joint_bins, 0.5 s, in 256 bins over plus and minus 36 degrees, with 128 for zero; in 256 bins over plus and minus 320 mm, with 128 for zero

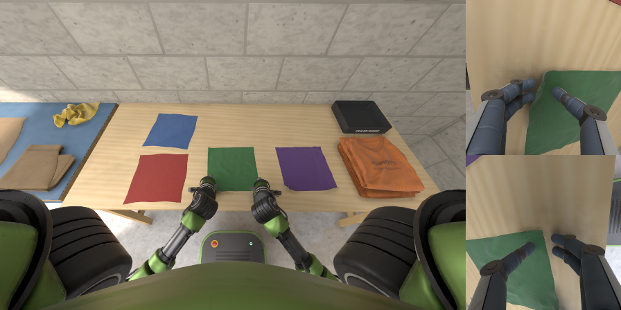R joints -37 -31 134 -41 -60 -130, 359 -120 29, 31 -1 -95, -95 10 -31, 25, tips 0 -22 145, 12 20 147, -12 21 147. L joints -38 -28 132 -40 -60 -131, 372 104 28, 31 -1 -95, 95 8 31, 25, tips 0 22 146, 12 -21 146, -12 -20 146. Torso joints 580. Base. Head 0 58. Camera 100 0 772, 53 0 -85, 0 -100 0

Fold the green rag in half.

124 128 143 147 96 114 53 128 128 128 128 128 128 128 128 128 119 125 144 144 94 118 53 128 128 128 128 128 128 128 128 128 128 128 128 128 128 128
